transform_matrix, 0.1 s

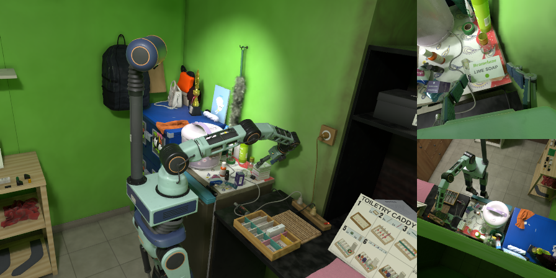R 719 124 106, 3 60 -80, 100 -3 1, 106. Base. Camera -542 -1033 920, 54 75 -38, 83 -55 8
matrix: 0.022 0.999 0.027 0.719 0.797 -0.034 0.603 0.124 0.604 0.008 -0.797 0.106; gripper: 0.106
base: 0.000 0.000 0.000

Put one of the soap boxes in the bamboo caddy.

matrix: 0.025 0.999 0.028 0.719 0.796 -0.037 0.604 0.124 0.605 0.007 -0.796 0.091
